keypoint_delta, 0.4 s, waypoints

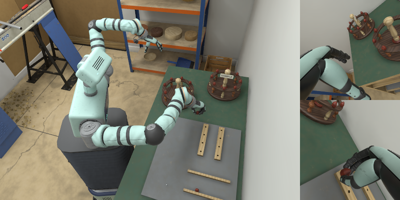R 190 1013 780, 0 100 -1, 100 0 9, 11, tips 12 27 104, 20 53 105, 5 49 105. L -48 868 1185, 0 100 0, -100 0 -4, 81, tips 13 10 103, 18 -89 104, 3 -90 105. Base. Camera 2014, -6 75 66, 100 8 0

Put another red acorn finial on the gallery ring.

R495485601512501501490501501t500507498i499496499m500497498 L500500500 B500500500
